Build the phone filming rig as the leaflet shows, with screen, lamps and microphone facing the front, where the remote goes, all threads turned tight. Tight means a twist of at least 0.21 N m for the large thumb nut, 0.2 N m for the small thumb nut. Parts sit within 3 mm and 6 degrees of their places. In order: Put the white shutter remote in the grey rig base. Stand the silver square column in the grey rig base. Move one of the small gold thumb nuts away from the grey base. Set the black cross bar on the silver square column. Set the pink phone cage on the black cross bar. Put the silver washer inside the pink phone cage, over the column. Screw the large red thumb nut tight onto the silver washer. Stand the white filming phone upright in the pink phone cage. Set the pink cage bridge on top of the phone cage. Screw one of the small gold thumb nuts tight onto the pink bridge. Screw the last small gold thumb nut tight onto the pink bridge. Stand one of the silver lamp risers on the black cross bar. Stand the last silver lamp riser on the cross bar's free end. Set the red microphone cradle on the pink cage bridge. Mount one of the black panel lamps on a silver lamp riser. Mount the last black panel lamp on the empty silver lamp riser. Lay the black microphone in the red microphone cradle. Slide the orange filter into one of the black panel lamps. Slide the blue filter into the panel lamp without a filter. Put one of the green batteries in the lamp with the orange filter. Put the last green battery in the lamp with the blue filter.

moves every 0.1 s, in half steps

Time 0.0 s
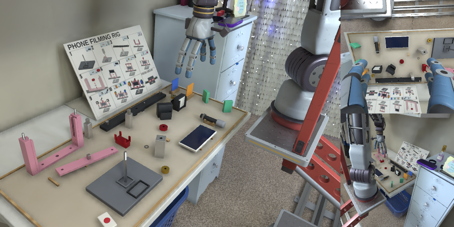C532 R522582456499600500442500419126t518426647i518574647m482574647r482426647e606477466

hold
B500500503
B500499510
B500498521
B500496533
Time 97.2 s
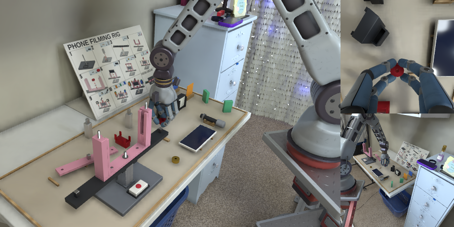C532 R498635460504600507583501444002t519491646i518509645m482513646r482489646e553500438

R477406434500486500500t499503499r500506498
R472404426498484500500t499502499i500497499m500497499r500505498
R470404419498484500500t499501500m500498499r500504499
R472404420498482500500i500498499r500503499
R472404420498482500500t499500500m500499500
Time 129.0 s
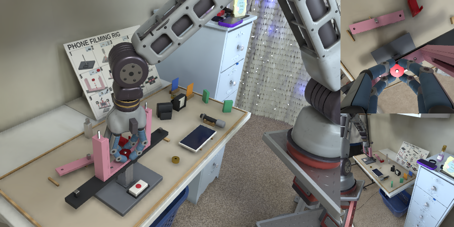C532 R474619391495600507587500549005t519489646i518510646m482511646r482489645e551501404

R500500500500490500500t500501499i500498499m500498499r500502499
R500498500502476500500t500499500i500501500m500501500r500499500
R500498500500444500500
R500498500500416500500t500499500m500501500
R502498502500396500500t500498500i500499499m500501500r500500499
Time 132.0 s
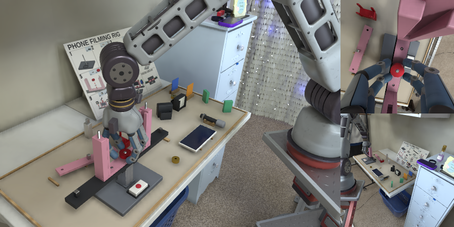C532 R474619391502600508596501470025t519480647i518520647m482520647r482480647e548503404

hold
R500498500
hold
hold
Rt499501500i500499500m500499500r500501500
Rt499505500i500495500m500495500r500504500
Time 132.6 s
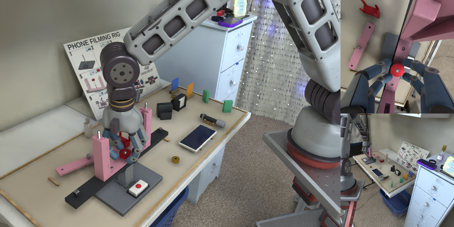C532 R474619391502600508596500474024t519480647i518520647m482520647r482481647e548503404

Rt500505500m500495500r500505500
Rt500505500i500495500m500495500r500505500
Rt500505500i500495500m500495500r500505500
Rt500505498i500493497m500493497r500507497
Rt500511495i500484493m500484493r500515493
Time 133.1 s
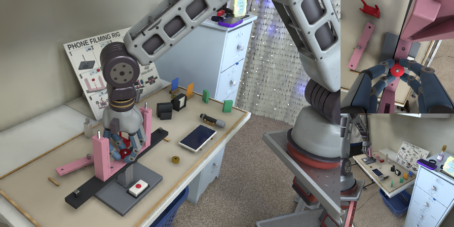C532 R474619391502600508596500474008t518488646i518512646m482513646r482489645e548503404

Rt500511495m500483493r500515494
R500500500500502500500t500511495i500486494m500484493r500513495
R500500500500536500500m500484493
R500500500500580500500m500486494
R498500502500610500500t499508497i500488495
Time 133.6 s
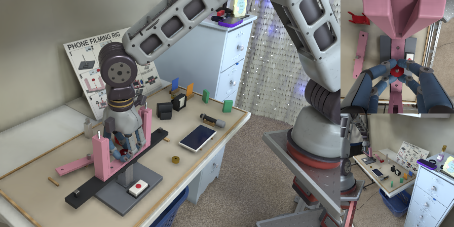C532 R474620391504600507581500442000t519492644i518508644m482507644r482492644e547503404

R498500502500618500500t499506498i500490496m500490496r500509496
R500500502500620500500t499505499i500492497m500492497r500508497
R500500502500620500500t499504499i500493498m500493498r500506498
R500500502500620498500t499503499i500495498m500495498r500505498
R500500502500620498500t499501499i500496499m500497499r500503499
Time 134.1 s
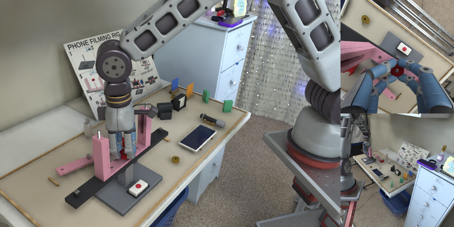C532 R474620391508600499491500400001t519492645i518509645m482508645r482492645e546504406

R500500502500620500500t499500500i500498500m500498500r500502500
R502500502500620500500t499500500i500499500m500499500r500501500
R502500502500620500500t499500500m500499500r500500501
R502502500500620500500t499500500i500501500m500501500
R502502500500620500500t499499500r500499500
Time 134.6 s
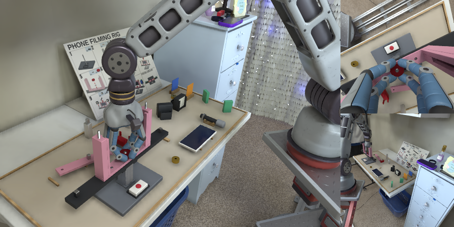C532 R474619391503600493415499448003t519490646i518509646m482509646r482491646e548502408

R502502500500620500500r500499500
R502502500500620500500
R502500498498618500500
R502500498498584500500i500499500m500499500
R500500498500538500500t500501500r500501500
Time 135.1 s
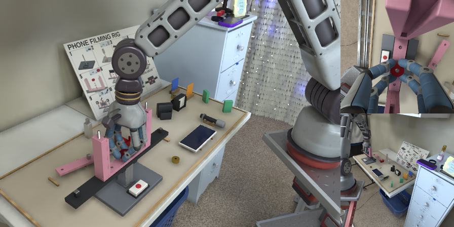C532 R474620391495600492410499543004t519490646i518510646m482510646r482491645e551500409

R500502500500508500500i500498499
hold
Ri500499500r500499500
R500500500500506500500t499500500m500499500
R500502500500524500500i500500501
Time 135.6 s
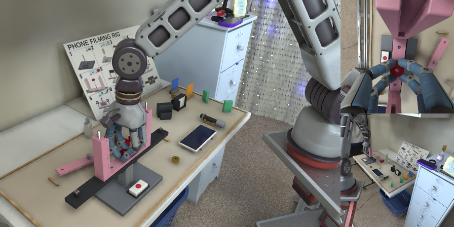C532 R474619391495600492412499547004t519490646i518510646m482510646r482491645e551500409

R500502498500540500500m500500501r500499501
R500502498500548500500i500501500
R500502498500550500500
R500502500500550500500
R500502500500544500500
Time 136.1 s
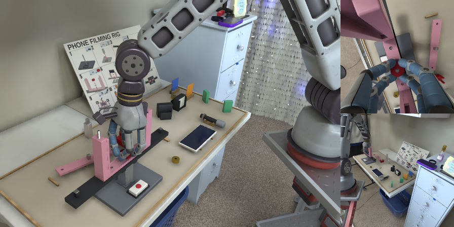C532 R474619391493600495434499575005t519490646i518510646m482511647r482491646e552499408

R500502500500526500500m500500499
hold
hold
R500502500500518500500t500499500
R500502500500538500500
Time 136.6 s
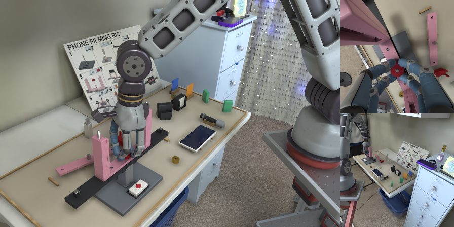C532 R474620391492600496450500586005t519489646i518510646m482511646r482491646e552499408

R500502498500548500500
R500500498500550500500t500501500i500499500m500498500
R500500498500550500500t500502499i500498499m500497499r500501499
R500500500500548500500m500496499
R500502500500532500500t500502500m500497499
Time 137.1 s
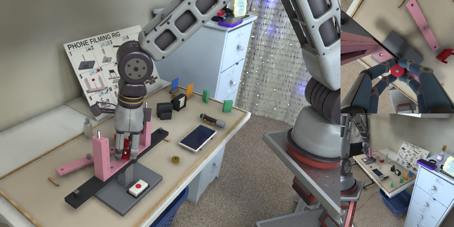C532 R474620391491600499489500599004t519489646i518510646m482511646r482491645e553499407

R500500500
Rt500503500i500497499m500496499r500502500
Rt500502499i500498499m500497499r500501500
Rt499501499i500499499m500498499r500500501
R500500500500510500500t499500500i500499500m500499500r500499501
R500500500500528500500i500500501
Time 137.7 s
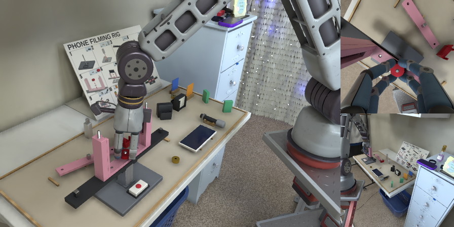C532 R474620391491600500493500600004t519489646i518510646m482511646r482492646e553499406

R500500500500542500500
R500500498500550502500i500501500
R500502498500540502500m500499500r500498501
R500502500500522500500
hold
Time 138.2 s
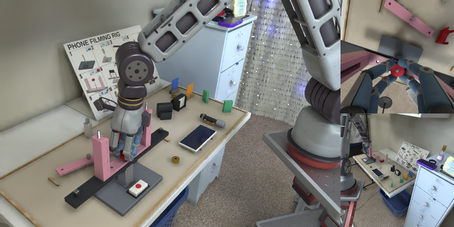C532 R474620391491600502525500597004t518489647i518509646m482511647r482492646e553499406

hold
R500500500500518500500
R500500500500538500500
R500500498500550500500
R500500498500548500500t500500499m500499499
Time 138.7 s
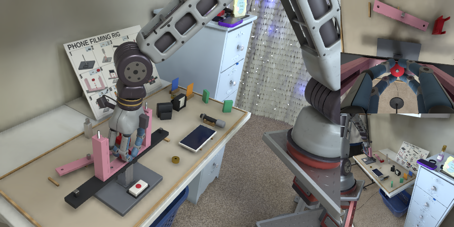C532 R474620391492600504548500588005t518489647i518509646m482511647r482492646e552499405

R500500500500530500500t500501499m500498499
hold
R500500500t500502500
R500500500502502500500
hold
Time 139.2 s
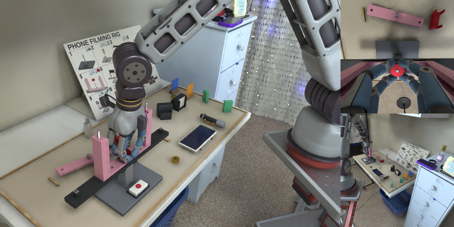C532 R474620391492600505555500583004t519489647i518509646m482511647r482492646e552500405

hold
hold
R500500500500520500500
R500500500500538500500
R500500500500550502500
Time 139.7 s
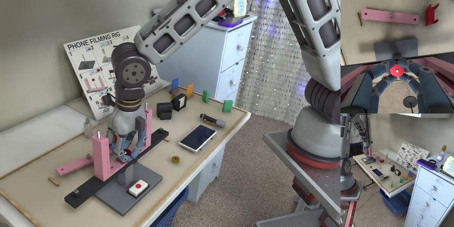C532 R474620391493600506565500576004t519489647i518509646m482511647r482492646e552500405

R500500500500548502500
R500500500500532500500
hold
R500500500500504500500
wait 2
Rt500501500i500501501m500499500r500498501
Rt500499500i500501500m500499500r500499500
Rm500501500
Rt500499500
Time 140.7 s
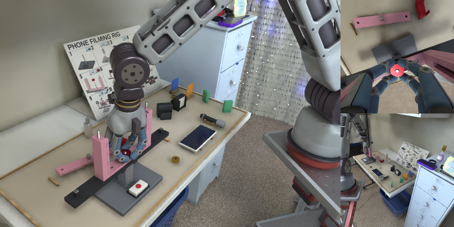C532 R474620391494600507580501560005t519488647i518509646m482512647r482493645e551500404

Rt500499500i500502500m500502500r500498500
Rt500498500i500503500m500502500r500497500
Rt500495500i500507500m500506500r500492501
Rt500493500i500513501m500508500r500485502
Ri500515502m500505500r500483503
Ri500515502r500482503
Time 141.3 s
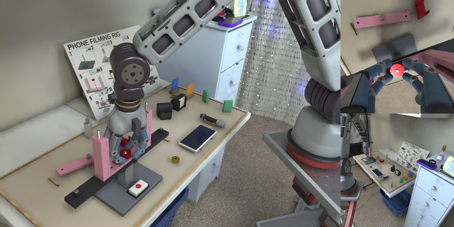C532 R474620391494600507580501560024t519481647i518521646m482520647r482480647e551500404

Ri500504501r500495501
Ri500498500r500502500
R500500500500476500500
R500500500500434500500r500503500
R502500500500400500500
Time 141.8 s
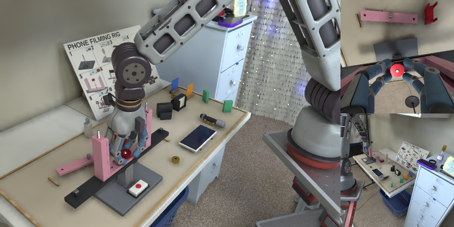C532 R474620391492600505560500580025t519480647i518521647m482520647r482479647e552500404

R500500502500388500500i500499500
R502500502500388500500
R500500502500388500500
R500500502500386500500
R498500502500386500500
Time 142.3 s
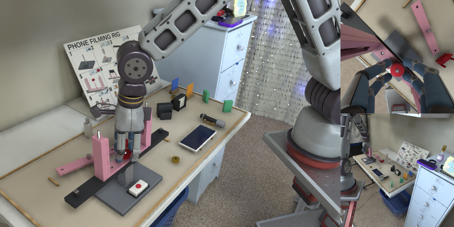C532 R474620391491600498467499594024t519480647i518520647m482520647r482480647e553499407

R500500500500386500500
R500500500500388500500
R500500502498410500500
R498500502498452500500
hold
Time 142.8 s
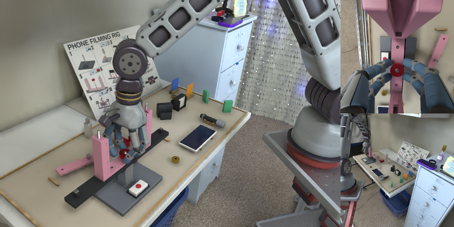C532 R474620391495600492414499551024t519480647i518520647m482520647r482480647e551500409

hold
hold
Rt500504500i500496500m500496500r500504500
Rt500506500i500495500m500494500r500506500
Rt500506500i500495500r500506500
Rt500505500i500495500m500495500r500506500
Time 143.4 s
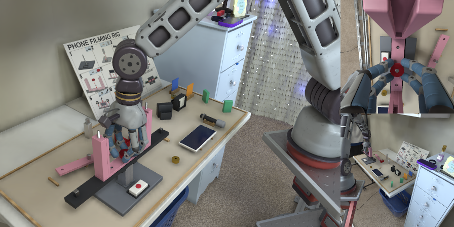C532 R474620391495600492414500551013t519486647i518515647m482515647r482485647e551500409

Rt500504498i500495498m500495498r500505498
Rt500508496i500489495m500488495r500511495
Rt500511495i500486494m500483492r500515493
Rt500509497i500489496m500485494r500512495
Rt499507497i500490496m500486494r500512495
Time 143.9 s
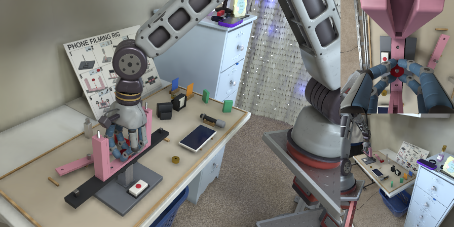C532 R474620392495600492414500551001t519492645i518509645m482509645r482490645e551500409

Rt499505498m500490496r500510496
Rt499503498i500493497m500492496r500508496
Rt499502499i500495498m500494498r500506498
Rt499502499i500496498m500495498r500505498
R500500498500510500500t499502499
R502500498500532500500i500497499m500495498r500505498
R502500498500538500500t499503499i500496499m500494498r500506498
R500500500500524500500i500495499m500493498r500506498
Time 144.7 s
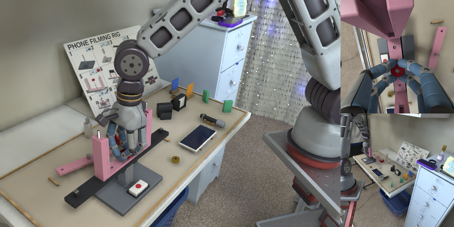C532 R474620391494600493425500566002t519491645i518509645m482510646r482492645e551499408

R500500500
hold
Rt500503499i500497499m500494498r500503499
R500500500500504500500t500502500i500499500m500496499r500501500
R500500500500524500500t500501500m500497499
R500500500500540500500i500501500r500500501
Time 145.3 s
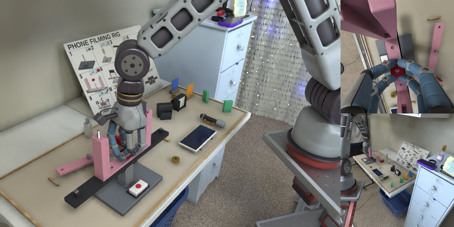C532 R474620391493600494432499573001t519490646i518508645m482510646r482493645e552499408

R500500500500534500500t499500500m500498500
Rt499501500i500502501r500498501
R500500500i500503501r500496501
Rt500501500i500504501m500498499
hold
Ri500502501m500499500r500498501
Rt499500500i500500501m500500501r500500501
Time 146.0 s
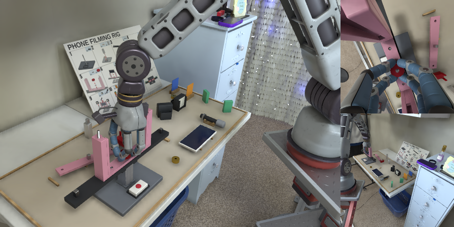C532 R474620391492600495439499580002t519490647i518507645m482511647r482493645e552499408

Rt500499500i500501500m500501500r500499500
hold
Rt500498500i500502500m500502500r500498500
Rt500498500i500503500m500502500
Rt500494500i500507501m500506500r500493501
Rt500492500i500514501m500510500r500486501
Ri500516502m500510500r500483502
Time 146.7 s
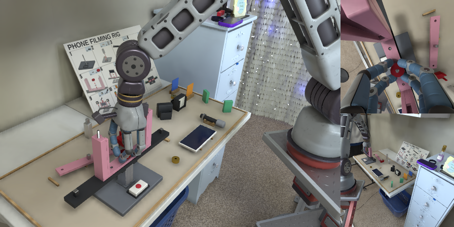C532 R474620391492600495440499580012t519483647i518511645m482517646r482490644e552499408

Rt500497500i500516502r500483502
Ri500505501m500501500r500494501
Ri500499500m500498500r500501500
Ri500496500r500504500
hold
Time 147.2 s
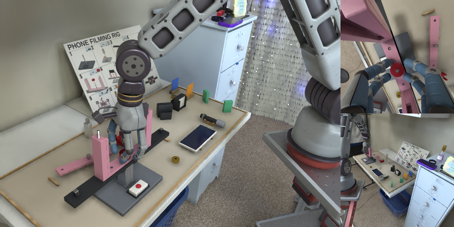C532 R474620391492600495440500580026t519480647i518522646m482521647r482478646e552499408

Rm500499500
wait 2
R500496500t500496500i500504500m500504500r500497500
R500490500t500493500i500507500m500507500r500493500
R502476502500498500500t500490500i500510500m500510500r500490500
R504460504500494500500t500489500i500511500m500511500r500489500
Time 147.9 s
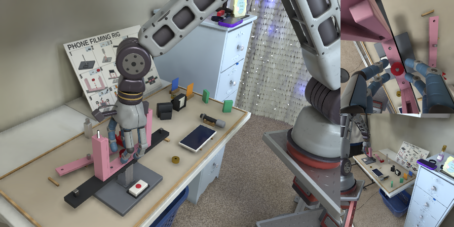C532 R474618391492600495440500580038t519473647i518527647m482526647r482474646e553498408

R507438509502486500500t500489500i500511500m500512500r500488500
R513424513502476500500t500489500i500511500m500512500r500488500
R520408522504462502500t500489500i500512500m500512500r500488500
R528402528504452500500t500489500i500512500m500511500r500489500
R533406535504440500500t500492500i500510500m500509500r500491500
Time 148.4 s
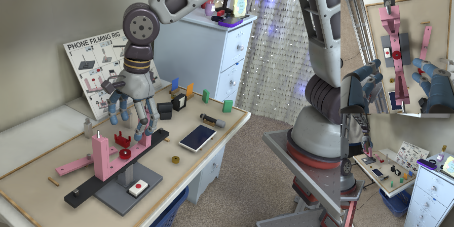C532 R479598396492600495422497562073t519455647i518544647m482544647r482456647e565490411

R537420539506432500500t500495500m500506500r500494500
R543442545506426502500
R545462546506420500500
R546482548506416500500
R548494548506414500500
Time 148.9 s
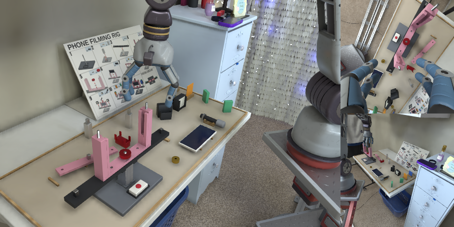C532 R489584407494600496400494502084t519450647i518550647m482550647r482450647e579483416

R548502550506414500500
R546510550506414500500
R548524550506416500500
R548536550506416500500
R548552550506414500500
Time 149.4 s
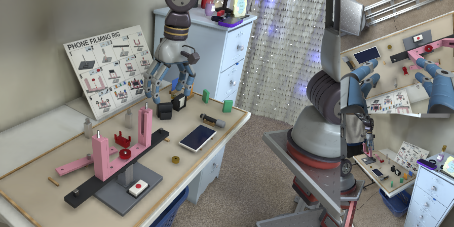C532 R500587418495600497421494439084t519450647i518550647m482550647r482450647e587480420

R548564550504414500500
R548576548504414500500
R546582548504414500500
R548584550504414500500
R548584550504414498500
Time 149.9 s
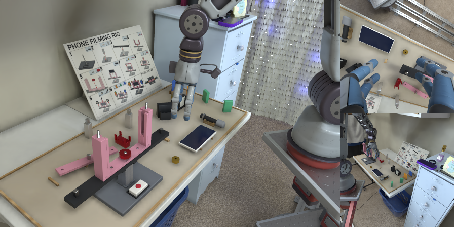C532 R513607432497600498491498400084t519450647i518550647m482550647r482450647e584481424

R548584550504414498500
R548586548504414500500
R548584548504416500500
R545580546504420500500
R537570539502432498500
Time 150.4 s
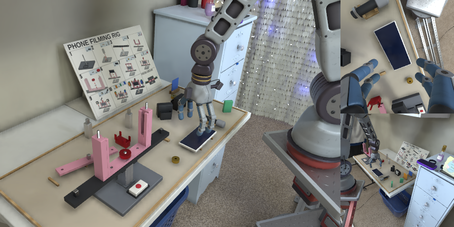C532 R525629444499600499560500420084t519450647i518550647m482550647r482450647e574486431

R532560533502446498500
R522546522502462500500
R515534513502474500500
R508518507
R502510502500496500500
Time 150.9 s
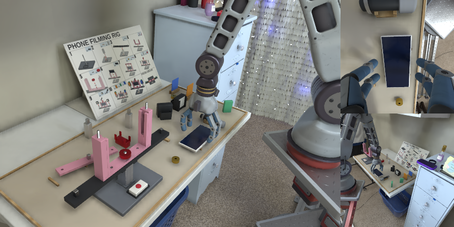C532 R531639449499600500582501442084t519450647i518550647m482550647r482450647e567490437

hold
hold
hold
R498504502
R498510502
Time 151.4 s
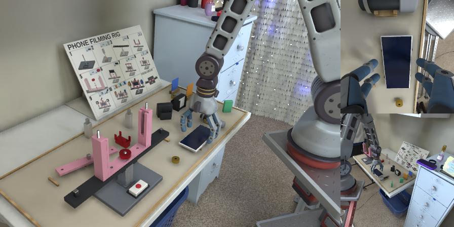C532 R530641450499600500582501443084t519450647i518550647m482550647r482450647e566491437

R498520502
R500524500
R500524500
R500516500
R500508500
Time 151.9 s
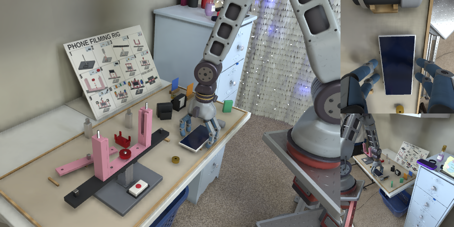C532 R530645450499600500582501443084t519450647i518550647m482550647r482450647e561494439

hold
hold
R500500500t500505500i500497500m500497500r500504500
Rt500509500i500493500m500493500r500507500
Rt500511500i500490500m500490500r500510500
Ri500495500m500495500r500505500
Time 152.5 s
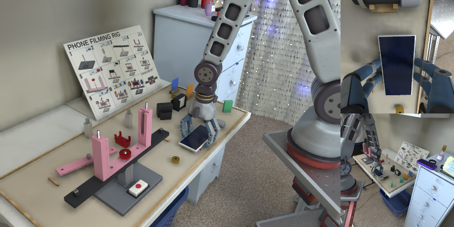C532 R530646450499600500582501443069t519458647i518544647m482544647r482458647e561494439

Rt500494500i500500499m500500499r500505500
Rt500505499i500491499m500491499r500508499
Rt500517497i500474496m500475496r500525496
Rt500529493i500461490m500461490r500539489
Rt500528493i500460489m500460489r500540488
Rt500524495i500464491m500464491r500536491
Rt500521496i500468493m500468493r500531493
Rt500519497i500471494m500471494r500528494
Rt500517497i500473495m500473495r500526495
Rt500516498i500475496m500474496r500525496
Rm500475496r500524496
Rt500516498i500476496m500476496
R500496500
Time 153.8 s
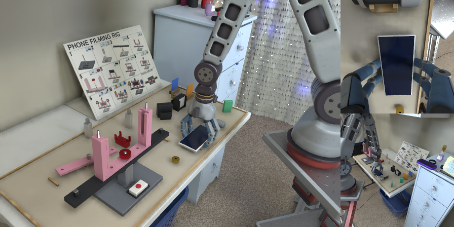C532 R530646450499600500582501443066t519459646i518542646m482542646r482459646e561494439

R500488500i500475496m500475496r500525495
R496474496502500502500
R493460489506500504500
R485442481509500511500
R478428472511500517500
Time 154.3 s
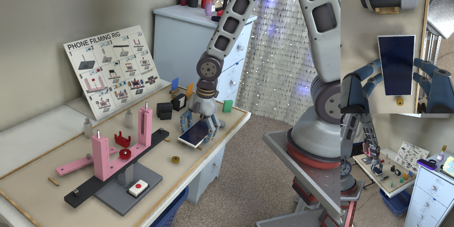C532 R529640448497600502582504443066t519459646i518541646m482542646r482459646e568489435

R469416461514500523500
R461412455520500528500
R458412451522500530500
R456414448522500532500
R454414446522500532500
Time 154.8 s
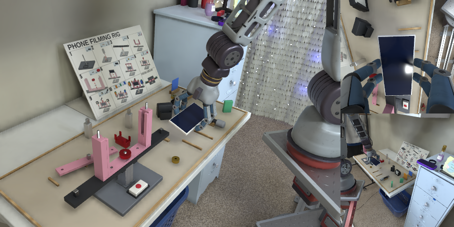C532 R519616437473594519577533446066t519459646i518542646m482542646r482460646e590480421

R454412446521500534500
R452412446521500534500
R454414446521500534500
R452420446523500534500
R454428446523500534500
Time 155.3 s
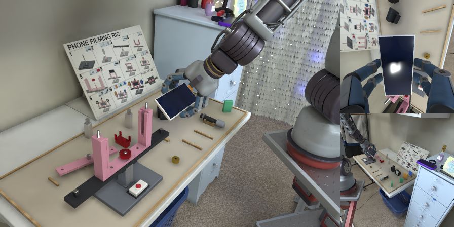C532 R508596425450580534565560454066t519459646i518542646m482542646r482460646e602477416

R452440446523500534500
R452448446522500532500
R452458446522500532500
R454462446523500534500
R454470446523498534500
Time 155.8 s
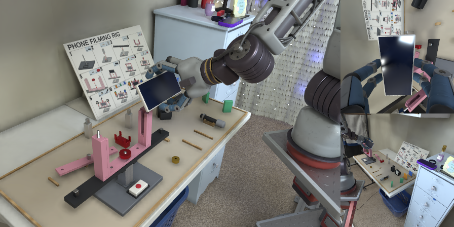C532 R494581410430551549542586471066t519459646i518542646m482542646r482460646e595479408

R452474446523498534500
R452484448523500534500
R452492448523500534500
R454504450522500532500
R458516453520498530500
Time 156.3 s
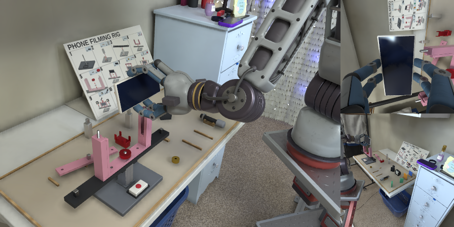C532 R483576399420522555518598487066t519459646i518542646m482542646r482460646e578487393

R465526459518498525500
R474532470514500521500
R481532480509500513500
R489530489506500506500
R496522496
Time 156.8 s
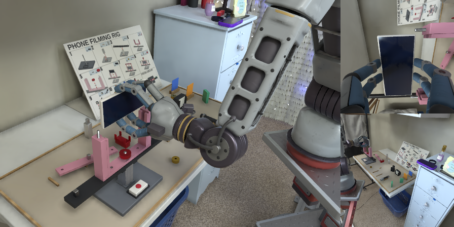C532 R475582390418501557501600499066t519459646i518542646m482542646r482460646e563499381

R498516500500500502500
hold
hold
hold
R500502500
